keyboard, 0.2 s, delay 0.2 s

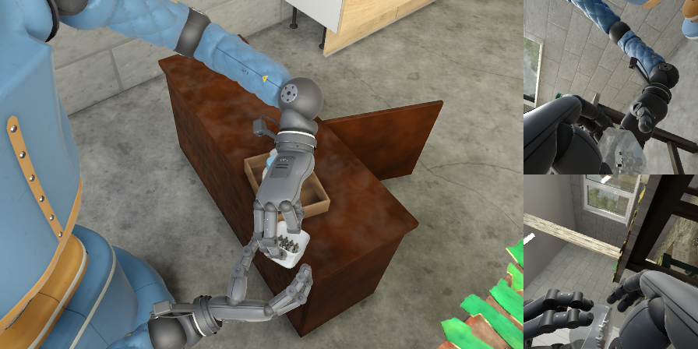R 36 634 329, 50 -35 79, 84 0 -54, 78, tips 17 -1 124, 28 94 125, 6 94 125, -17 95 121. L 47 603 352, 24 85 -46, 51 30 81, 53, tips 17 -12 123, 27 -81 125, 6 -82 125, -13 -42 57. Camera 1257, 1 78 62, 100 -1 0

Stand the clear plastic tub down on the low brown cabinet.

R> a19 f4 s15 z12 L> a2 r15 w24 i1 q4 x15
